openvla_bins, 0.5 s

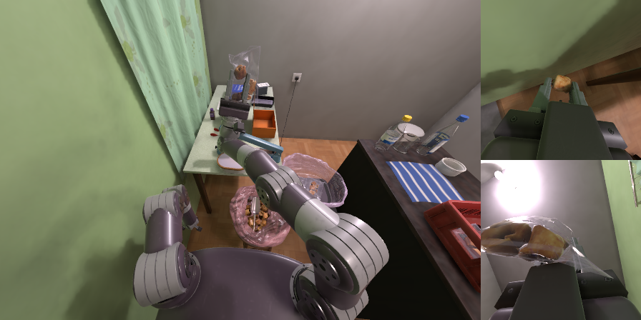R -2 -253 483, 20 -87 -45, -98 -13 -17, 39. L -370 388 1026, -49 29 82, 57 -61 55, 38. Base. Head 5 48. Camera 1494, 0 -67 -74

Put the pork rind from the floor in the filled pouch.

128 145 153 128 128 128 102 151 91 103 125 163 150 98 128 128 128 128 128
